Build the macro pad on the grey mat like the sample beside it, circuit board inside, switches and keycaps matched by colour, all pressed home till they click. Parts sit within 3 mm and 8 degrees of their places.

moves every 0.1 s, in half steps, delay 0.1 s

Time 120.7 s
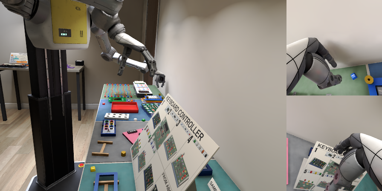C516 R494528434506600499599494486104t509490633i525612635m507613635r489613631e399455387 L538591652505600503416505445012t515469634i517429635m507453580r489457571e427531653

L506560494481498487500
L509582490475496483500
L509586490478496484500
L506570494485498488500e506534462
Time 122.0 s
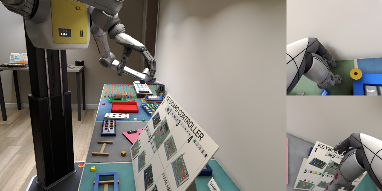C516 R494528434506600499599494486104t509490633i525612635m507613635r489613631e399455387 L541612649516598486418505443012t515469634i517429635m507453580r489457571e426541643

L496456499
L492440503508498506500t500499499
L485426507520498514500
L484426508525498517500e515460537
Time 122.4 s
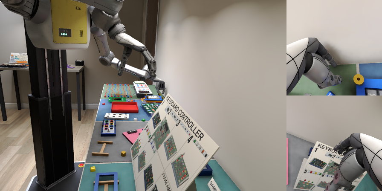C516 R494528434506600499599494486104t509490633i525612635m507613635r489613631e399455387 L540602650514599490419505442012t515469634i517429635m507453580r489457571e425537648

L484436508522500516500
L489460506515500512500
L494482502
hold
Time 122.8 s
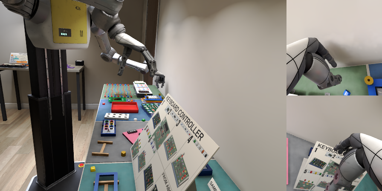C516 R494528434506600499599494486104t509490633i525612635m507613635r489613631e399455387 L537592652504600503418505442012t515469634i517429635m507453580r489457571e427531653

hold
hold
hold
L497496499
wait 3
L487508500496484495500
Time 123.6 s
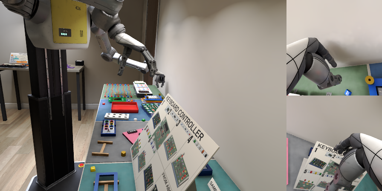C516 R494528434506600499599494486104t509490633i525612635m507613635r489613631e399455387 L537592652504600503418505442012t515469634i517429635m507453580r489457571e427531653

L475520502490466491500
L461534503487448486500
L454542503486438484500
L456548500488440483500e474566422
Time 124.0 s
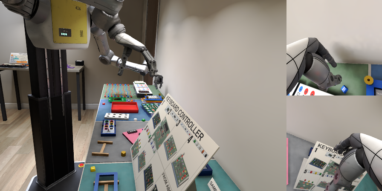C516 R494528434506600499599494486104t509490633i525612635m507613635r489613631e399455387 L532597653511599498437505423012t515469634i517429635m507453580r489457571e421542641

L466548499492448484500e483554430
L477552499496468489500e493536448
L487554498e499520466
L494544500500498500500
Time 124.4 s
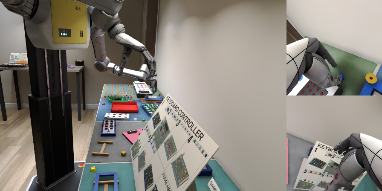C516 R494528434506600499599494486104t509490633i525612635m507613635r489613631e399455387 L527606652521598497463505407012t515469634i517429635m507453580r489457571e418550632

L494532500
L492528501t499506502
Lt498510502
Lt498512502
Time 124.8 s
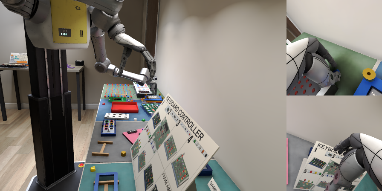C516 R494529434506600499599494486104t509490633i525612635m507613635r489613631e399455387 L528612652521598497464504407005t517462633i517429635m507453580r489457571e420551629

Lt498512502
L485506501t498513502
L484508501t498514502
Lt498514502
L481510500t498515502
Lt497516502
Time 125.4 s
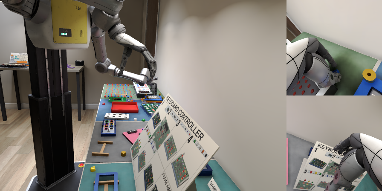C516 R494528434506600499599494486104t509490633i525612635m507613635r489613631e399454387 L528612653520598496465504406008t516466634i517429635m507453580r489457571e420551630

Lt497516502
Lt497517502
Lt499505501i500501500
Lt501496500i500504500
Lt501495500
Lt500497500i500504500
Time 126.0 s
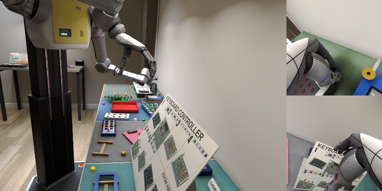C516 R494529434506600499599494486104t509490633i525612635m507613635r489613631e399454387 L528612652520598496465504406002t517461634i517432635m507453580r489457571e420551629

Lt499503501i500501500
Lt500500499i501506498m500500499r500500498
Lm500500496r500500497
L487504504t500498500i501506499r500500497
L485500505m500500497r500500497
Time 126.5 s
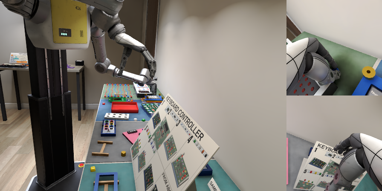C516 R494528434506600499599494486104t509490633i525612635m507613635r489613631e399454387 L528612652520598497465505407000t517458633i517433635m507453578r489456570e420551629

L487492504t500498500m500500497r500500497
L487482504m500500497r500499497
L491472503t500498499i501506498
L494460500500502500500i500503499
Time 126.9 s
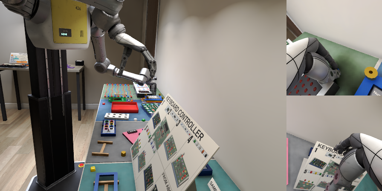C516 R494528434506600499599494486104t509490633i525612635m507613635r489613631e399454387 L526610653521598497465505407000t518455633i518438635m507453574r489456565e418551630

L499442498505502509500m500500499
L503430497509500520500e535482528
L503450497506500517500t499504502i499497502m500500507r500501506
L502478499503500509500i499500502
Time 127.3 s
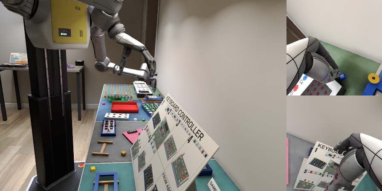C516 R494528434506600499599494486104t509490633i525612635m507613635r489613631e399454387 L526601653515599500464506407000t518455633i518440634m507453573r489456565e420549633

L498494501t500499500i500501500m500500505
L497496499500500500500t500501500i500502500m500500502
Lr500500501
L497498499t500503500i500499500
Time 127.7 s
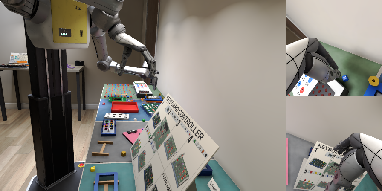C516 R494528434506600499599494486104t509490633i525612635m507613635r489613631e399454387 L526598653511599502464505407000t517457634i517440635m507453580r489457571e422548635

Lt499505500i499496500
Lt499508500i499492500
Lt498509500i499491500
hold
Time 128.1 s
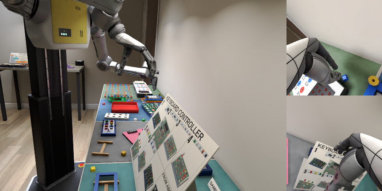C516 R494528434506600499599494486104t509490633i525612635m507613635r489613631e399454387 L526598653511599501464505407005t516465634i517434636m507453581r489457572e422548634

hold
hold
L496510501498500494500
L495528504496500487500
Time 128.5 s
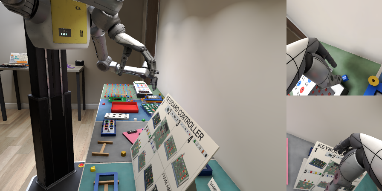C516 R494528434506600499599494486104t509490633i525612635m507613635r489613631e399454387 L526598653511599501464505407012t515469634i516430635m507453581r489457572e422548634

L493536504495502485500
L495532504496502487500
L494520502497500491500
hold
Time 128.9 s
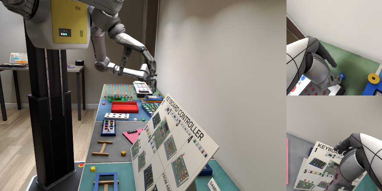C516 R494528434506600499599494486104t509490633i525612635m507613635r489613631e399454387 L526605653520598498464505407012t515469634i516430635m507453581r489457572e418550632

hold
L497516499
L497534499
L497538499
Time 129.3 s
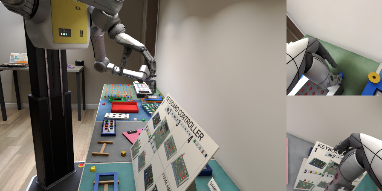C516 R494528434506600499599494486104t509490633i525612635m507613635r489613631e399455387 L526606653521598497464505407011t515468634i516430635m507453581r489457572e417550631

L494532500
L490528501t499507502
L488522502t498510502
Lt498513503
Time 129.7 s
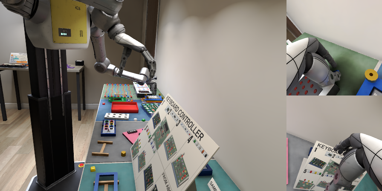C516 R494529433506600499599494486104t509490633i525612635m507613635r489613631e399455387 L528611653521598497464505407004t517461633i516430635m507453581r489457572e419551629

Lt498514502
Lt497515502
L483512499t497516502
L481514500t497517502e488498502
Lt497518502
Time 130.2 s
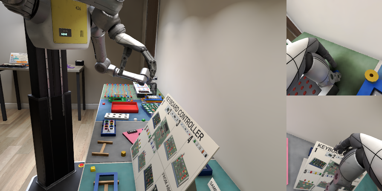C516 R494528434506600499599494486104t509490633i525612635m507613635r489613631e399454387 L528611653521598497465504407006t516463634i516430635m507453581r489457572e420551630

Lt497519502
Lt497520501
Lt497521501
Lt498508502i500502500
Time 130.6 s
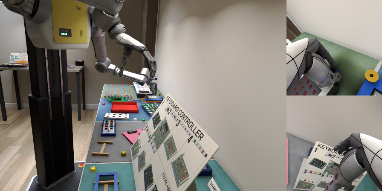C516 R494529434506600499599494486104t509490633i525612635m507613635r489613631e399454387 L528611653520598496465504407007t516464634i516430635m507453581r489457572e420550630

Lt500501502i501505500
Lt500499501
Lt500498501i500505500
hold
